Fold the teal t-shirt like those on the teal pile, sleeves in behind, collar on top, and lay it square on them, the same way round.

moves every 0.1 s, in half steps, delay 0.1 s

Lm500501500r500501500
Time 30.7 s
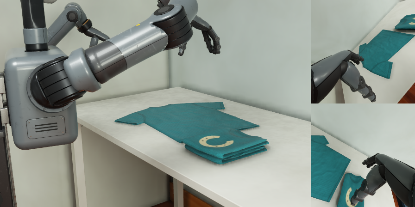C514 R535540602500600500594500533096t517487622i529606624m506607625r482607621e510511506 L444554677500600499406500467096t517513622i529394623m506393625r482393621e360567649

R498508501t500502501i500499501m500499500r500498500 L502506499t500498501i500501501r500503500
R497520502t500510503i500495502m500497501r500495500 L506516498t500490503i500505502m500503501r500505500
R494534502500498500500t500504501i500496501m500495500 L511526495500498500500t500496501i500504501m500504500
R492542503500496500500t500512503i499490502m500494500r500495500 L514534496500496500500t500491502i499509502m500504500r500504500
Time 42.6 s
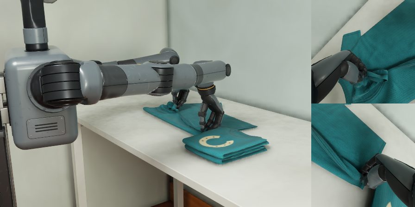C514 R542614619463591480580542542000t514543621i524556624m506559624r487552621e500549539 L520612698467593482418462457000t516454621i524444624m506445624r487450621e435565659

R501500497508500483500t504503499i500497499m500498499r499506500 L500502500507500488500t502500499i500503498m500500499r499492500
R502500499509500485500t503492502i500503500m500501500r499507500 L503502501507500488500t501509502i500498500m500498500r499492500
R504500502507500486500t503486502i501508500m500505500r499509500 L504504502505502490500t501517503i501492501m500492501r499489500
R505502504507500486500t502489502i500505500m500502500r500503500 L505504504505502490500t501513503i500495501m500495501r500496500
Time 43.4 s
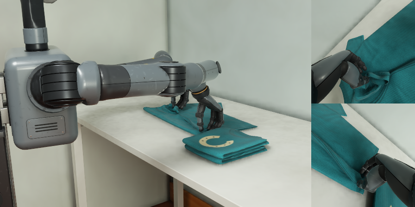C514 R544615620484598491587518546022t517527624i525565624m506565624r486565621e509547527 L523613699482598491413480455019t517471624i525436625m506436625r486436621e427569661

R509500506503500491500 L509502506503500491500
R512500507503500491500 L509502506505500492500i500498500r500498500
R512500507506500491500m500501500 L513502506505500492500t500501500
R514500507506500491500 L514502507505500492500
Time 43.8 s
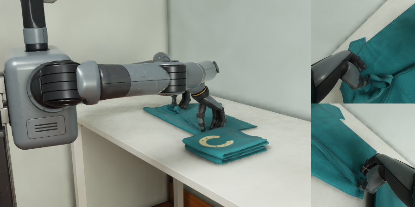C514 R547615621491599495588511546028t517525624i526569624m506569624r485569621e509547527 L525614701488599494412486454028t517475624i525431625m506431625r485431621e425570660

R517500508505500492500 L517502508503500493500
R518500510503500493500 L517502508503500493500
R519502511503500493500 L518502510503500493500
R520502513503500493500 L521502510503500493500
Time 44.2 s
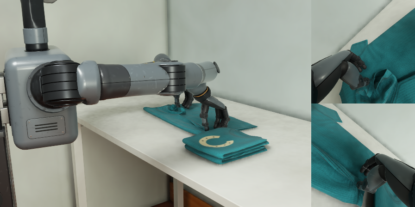C514 R551615623496600498588504547028t517525624i526569624m506569624r485569621e509547527 L529614702493600496412492454028t517475624i526431625m506431625r485431621e427571660

R523500514504500495500 L522500512504500495500
R523500514502500496500 L521500510504500495500
R513500508 L513502506
hold
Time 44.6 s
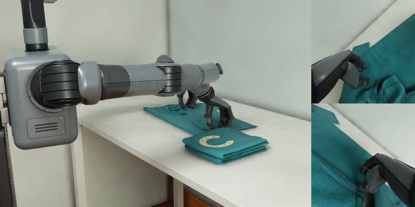C514 R555615626500600499588501547028t517525624i526569624m506569624r485569621e506548531 L533615705497600498411496454028t517475624i526431625m506431625r485431621e431571658

hold
hold
R499488498 L496484498
R497476499498500504500 L493470497499500503500
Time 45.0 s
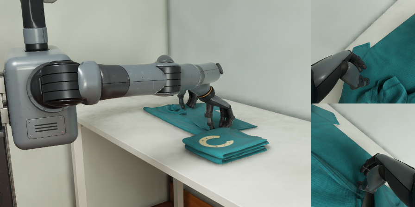C514 R555615626500600499588500547028t517525624i526569624m506569624r485569621e506548532 L534615705497600499411496454028t517475624i526431625m506431625r485431621e431571658

R493472497497500507500 L487466494498500504500
R490478495497500507500 L482470490498500504500
R488484493497500507500 L476480489498500504500
R488490493497500507500 L472488487497500507500
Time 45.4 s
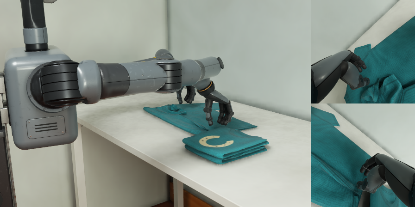C514 R554610626496600498588505547028t517525624i526569624m506569624r485569621e506546531 L530608703494600498411494454028t517475624i526431625m506431625r485431621e429569660

R480496487494500509500 L458494479495500508500
R467500483493500512500 L445498474495500510500
R457500478494500513500 L432500468493500512500e439492516
R453500476494500513500 L428500466493500512500
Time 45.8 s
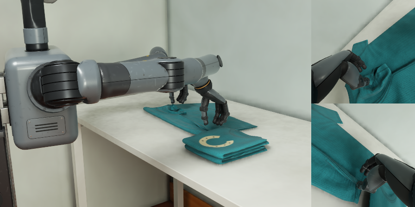C514 R548609623489599494588513546028t517525624i526569624m506569624r485569621e508545529 L520607699488599494412487454028t517475624i526431625m506431625r485431621e421569662

R460502478493500512500 L437500469495500510500
R470504484495500508500 L454504477495500508500
R482512490498500504500 L474516489
R491520494 L487526494
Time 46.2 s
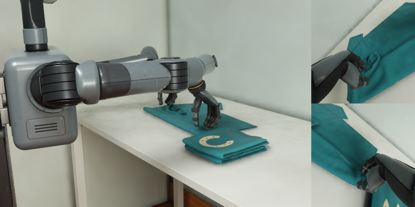C514 R540609619482598491587520546028t517525624i526569624m506569624r485569621e510544525 L508608693482598491413480455028t517475624i526431625m506431625r485431621e409567664

R495524496 L495530496
R496520498 L497530499
R500512500 L501518502
R504504502 L507506503
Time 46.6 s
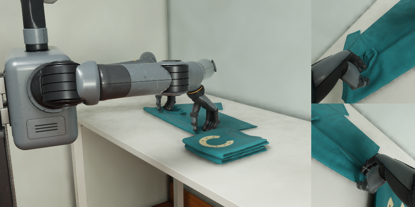C514 R539614618482598490587521545028t517525624i526569624m506569624r485569621e510546524 L507614693482598491413480455028t517475624i526431625m506431625r485431621e407569664

R507502503 L516502506
R510500505 L522500512
R516500506 L529500515
R517500508 L533500517
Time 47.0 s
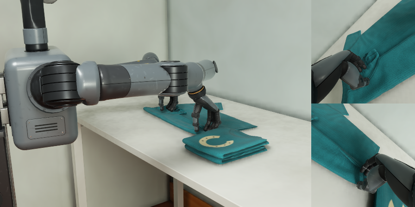C514 R541614619482598490587521545028t517525624i526569624m506569624r485569621e510547525 L510614695482598491413480455028t517475624i526431625m506431625r485431621e410570663

R518500510 L535500518
R518498510 L538500518500500500500
R518498510 L539500520
R521500510 L539500520
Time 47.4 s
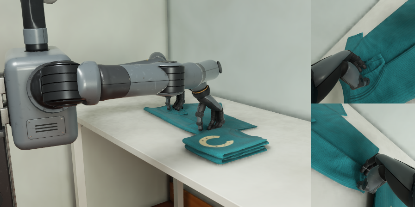C514 R544614621481598490586521546028t517525624i526569624m506569624r485569621e508547529 L518615698482598490413479455028t517475624i526431625m506431625r485431621e420570662

R519500511 L538500518
R518498510 L535500518
R515498509 L531500515
R512500507 L526500511
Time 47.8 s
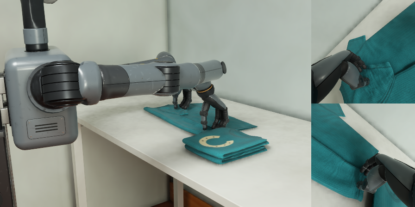C514 R549614623481598490587521545028t517525624i526569624m506569624r485569621e505548533 L526615703481598491413479455028t517475624i526431625m506431625r485431621e431569659

R509498506 L519496507
R508492505502500499500 L513490506501500497500
R506480506502500496500 L509480503502500496500
R505470504503500493500 L508470502503500493500
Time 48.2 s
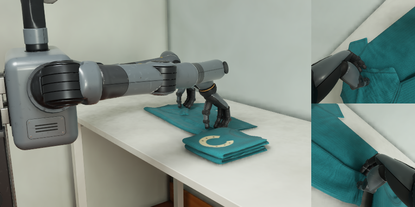C514 R551613624482598490587521546028t517525624i526569624m506569624r485569621e503548536 L530613704483598491413480455028t517475624i526431625m506431625r485431621e437567657

R504462502505500492500 L506462501505500492500
R503462501505500492500 L503464501505500492500
R501476502 L502476499
R498492501501500497500
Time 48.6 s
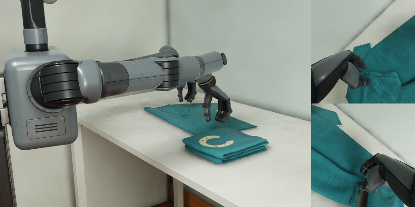C514 R552606625487599493588515546028t517525624i526569624m506569624r485569621e505545534 L532606704488599494412486454028t517475624i526431625m506431625r485431621e436566658

hold
L500500500
R502498499t500497500i500502500m500502500r500503500 L499496498t500503500i500498500m500498500r500498500
R498490494 L495486489502500496500i500497500r500497500
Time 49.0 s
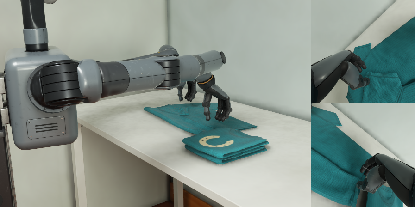C514 R552606625488599493588514546028t517525624i526569624m506569624r485569621e505544533 L532606704488599494412486454028t517475624i526431625m506431625r485431621e436566659

R498480489502502499500i500502500m500502500 L491476479504502495500i500498500m500498500r500498500
R498470482502504496500t500497500i500504500m500504500r500503500 L485468469504504495500t500504500i500496500m500496500r500496500
R496464476502502496500i500503500m500503500 L483458463503504493500t500502500i500498500m500498500r500498500
R496460472502502496500t500495500i500505500m500505500r500505500 L481458455503504493500t500505500i500495500m500495500r500495500e450494515
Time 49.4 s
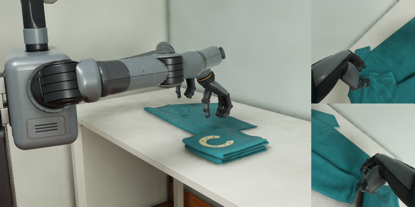C514 R551601623490599494589512545036t516521624i526573624m506573624r485573621e507541530 L530600700491600496411490456036t517479624i526427625m506427625r485427621e430566660

R498458471502504496500t500498500i500502500m500502500r500502500 L478460448503506493500t500502500i500498500m500498500r500498500
R499460465502506496500t500495500i500504500m500504500r500505500 L477470439501506494500t500505500i500495500m500495500r500495500
R501464461502506496500m500503500 L476480434500506496500
R503468457501506497500 L476486430501506497500
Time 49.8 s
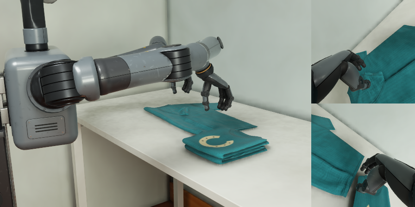C514 R551592616493600497590508542044t516517624i526577624m506577624r485578621e512536521 L525593688496600499409496459044t517483624i526423625m506423625r485422621e419566663

R504468455501506497500r500501500e513484451 L477488424502506499500
R505470449502506496500e515488450 L477488420501506497500
R506472446501506497500 L476490418501508497500
R508474442501506497500 L474492416501508497500
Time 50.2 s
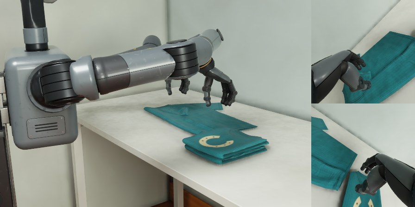C514 R553586606496600499592504538047t516515624i526578624m506579624r485579621e515532510 L520590671499600500407499463048t517485624i526421625m506421625r485421621e411567664

R508476442501506497500 L476494415500506500500
R510480441501506497500 L478494414500506500500
R511482443501508497500 L478494414500506500500
R511486443499508498500 L480496418500506500500
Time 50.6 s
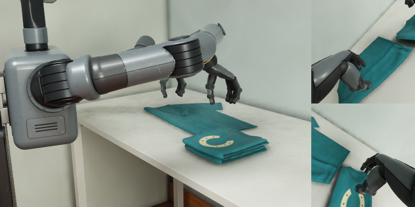C514 R555581593498600500594502534047t516515624i526578624m506579624r485579621e517529498 L515589653500600501405500468048t517485624i526421625m506421625r485421621e407568664

R510488446499506498500 L480498422499506498500
R511492450500506500500 L483500430498506501500
R511494455500504500500 L485500436498504501500
R510498460500504500500 L489500445500504500500
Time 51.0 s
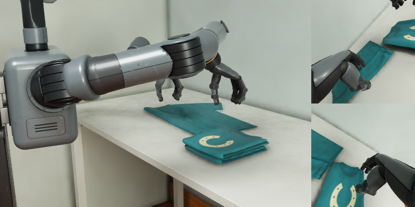C514 R557578582500600500596500529047t516515624i526578624m506579624r485579621e516527487 L511588637500600500404500471048t517485624i526421625m506421625r485421621e407569663

R506498470500504500500 L492500458
R504500483 L495500477
L497500492
hold
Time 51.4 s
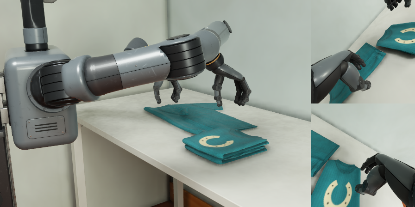C514 R558578577500600500596500527047t516515624i526578624m506579624r485579621e516526482 L509588629501600501404501473048t517485624i526421625m506421625r485421621e409571663

hold
hold
R497500502503500501500
R492502510508502505500
R483506521518506512500
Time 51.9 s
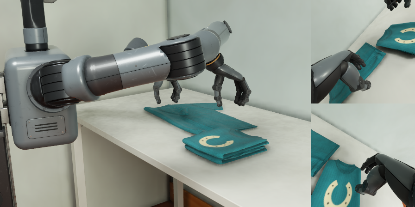C514 R558578577500600501596500527047t516515624i526578624m506579624r485579621e516526482 L509588629500600500404500473048t517485624i526421625m506421625r485421621e409571663

R473508532526508519500e502510499
R465506542535512525500e501512494
R458500549543516534500e502518492
R453494557552522543500e501522487
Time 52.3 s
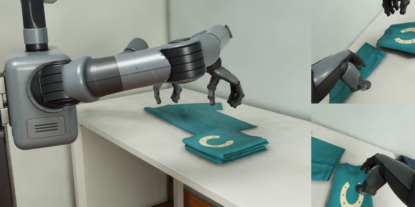C514 R552579584487597519597508522047t516515624i526578624m506579624r485579621e516529481 L509588629500600500404500473048t517485624i526421625m506421625r485421621e409571663

R452482562560528552500e501524487
R450468563565534563500e501528487
R458452560568540572500e500532481
R471438555570546583500e500536486
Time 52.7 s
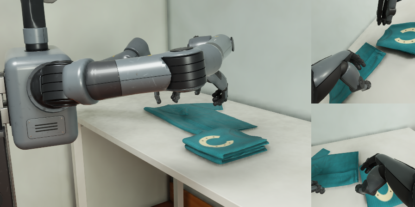C514 R541575599463570561592538512047t516515624i526578624m506579624r485579621e516534479 L509588629500600500404500473048t517485624i526421625m506421625r485421621e409571663

R491424544573552594500e498538482
R515416531573556605500e499540479
R544418512572560615500e497542481
R571424492573562624500e493544478 Le499494503
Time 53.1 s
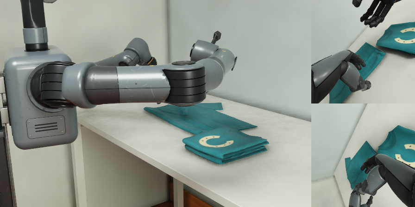C514 R539557610469502595553583516047t516515624i526578624m506579624r485579621e516541475 L509588629500600500404500473048t517485624i526421625m506421625r485421621e409571663

R596442469574564629500
R617468446574566633500
R627502425574564636500
R633536407578566638500
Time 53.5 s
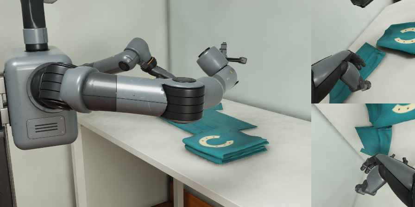C514 R560543604540454579484582555047t516515624i526578624m506579624r485579621e515550471 L509588629500600500404500473048t517485624i526421625m506421625r485421621e409570663

R627570394578568635500
R609600384578572631500
R588616381576574625500e483534478
R566602385573576610500
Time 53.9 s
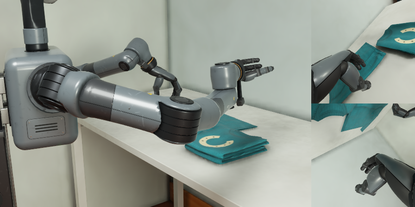C514 R589558580597499525475508597047t516515624i526578624m506579624r485579621e511560466 L509588629500600500404500473048t517485624i526421625m506421625r485421621e409570663

R547566400566576591500
R526544419556570578500
R508532431548564571500
R492532441541558564500e498518508
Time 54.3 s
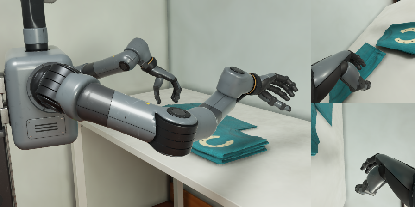C514 R600576557577563491539464585048t516515624i526578624m506579624r485579621e509564464 L509588629500600500404500473048t517485624i526421625m506421625r485421621e409570663

R482534450534550559500e497522509
R472536461529544555500e497520509
R468528469524538551500
R465524472518532546500
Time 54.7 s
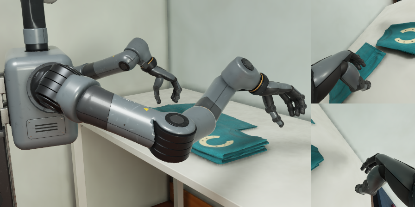C514 R595585546537592490581473552048t516515624i526578624m506579624r485579621e508568465 L509588629500600500404500473048t517485624i526421625m506421625r485421621e409570663

R470514476514526536500e499510506
R474510481512520530500e497514507
R481506486508514523500
R486504490505510516500
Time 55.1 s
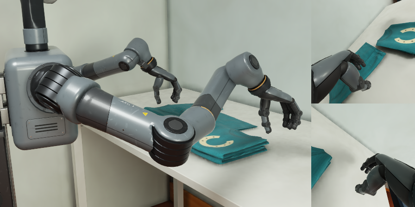C514 R587589541508600498595493532048t516515624i526578624m506579624r485579621e508571466 L509588629500600500404500473048t517485624i526421625m506421625r485421621e409570663

R494500494503506508500
hold
R500498500
hold
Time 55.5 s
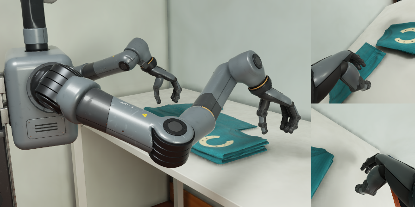C514 R586589539500600500596500527048t516515624i526578624m506579624r485579621e508571466 L509588629500600500404500473048t517485624i526421625m506421625r485421621e409570663

hold
hold
B500500505
B500500512
B500500522
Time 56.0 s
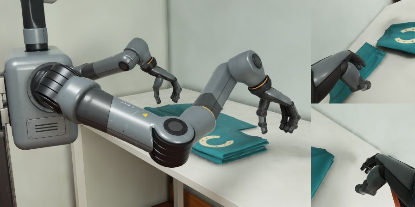C514 R585589541500600500596500527048t516515624i526578624m506579624r485579621e508571466 L508588630500600500404500472048t517485624i526421625m506421625r485421621e408570663

R499500503 B500500531
L498500504 B500500540
R499500503 B500500546
B500500552
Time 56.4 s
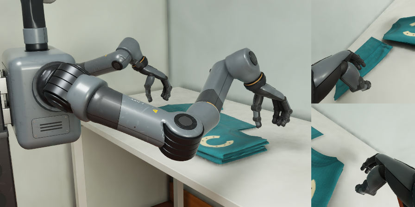C514 R584590558500600500593500537048t516515624i526578624m506579624r485579621e513571475 L498588640500600500407500463048t517485624i526421625m506421625r485421621e397570663

R499500503 B500500558
B500500565
L498500501 B500500570
R498498501 B500500575
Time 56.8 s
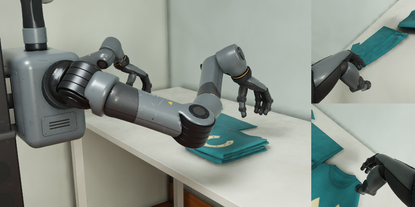C514 R577590590500600500585500553048t516515624i526578624m506579624r485579621e522571495 L478588655500600500415500447048t517485624i526421625m506421625r485421621e376570660

R498498501500498500500 B500500578
B500500581
B500500583
B500500585
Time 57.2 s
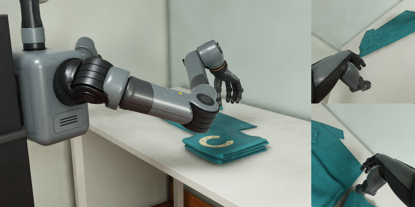C514 R560590628500600500570500572048t516515624i526578624m506579624r485579621e528571522 L449588668500600500430500429048t517485624i526421625m506421625r485421621e348570650

R498500500 B500500585
B500500585
B500500582
B500500580
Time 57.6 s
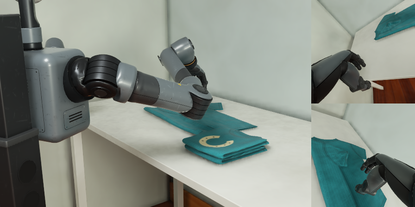C514 R532590664500600500550500587048t516515624i526578624m506579624r485579621e528571553 L414588675500600500450500414048t517485624i526421625m506421625r485421621e322570632

B500500577
B500500573
B500500568
B500500562
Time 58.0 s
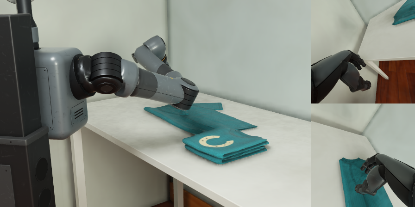C514 R500590689500600500529500596048t516515624i526578624m506579624r485579621e520571581 L383588673500600500470500404048t517485624i526421625m506421625r485421621e302570610

R503500499 B500500556
B500500549
B500500541
R503498499 L503500499 B500500534
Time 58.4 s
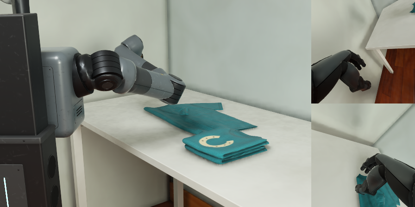C514 R474590702500600500513500599048t516515624i526578624m506579624r485579621e511571600 L361588668500600500486500401048t517485624i526421625m506421625r485421621e291570591

B500500526
R502500497 B500500518
R504500498500502500500 L502498501 B500500509
B503500500
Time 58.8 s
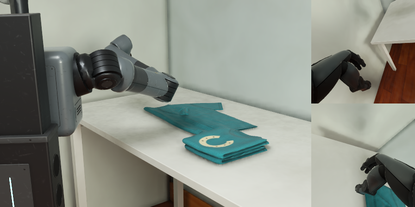C514 R462590706500600500506500600048t516515624i526578624m506579624r485579621e506571608 L351588664500600500493500400048t517485624i526421625m506421625r485421621e286570581

L503500500 B512500492
B525500484
B539499476
R502508507 B549499470
